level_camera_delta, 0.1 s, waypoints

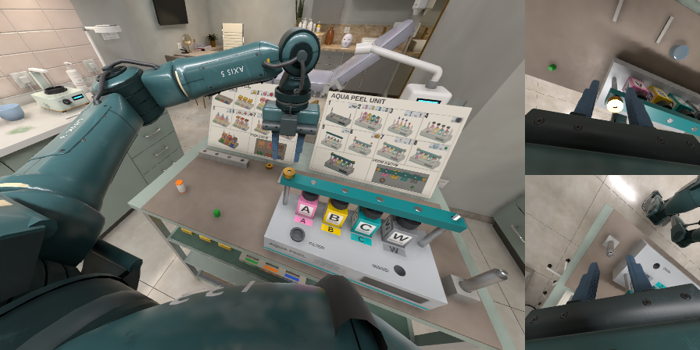R 443 253 89, 0 100 0, -88 0 -48, 43. L 58 257 348, 0 100 -1, 98 0 -20, 42. Base. Camera 478, 0 68 73, 100 0 0

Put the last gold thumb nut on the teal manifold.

R499500501500500500500 L482564611500392500503 B500499500
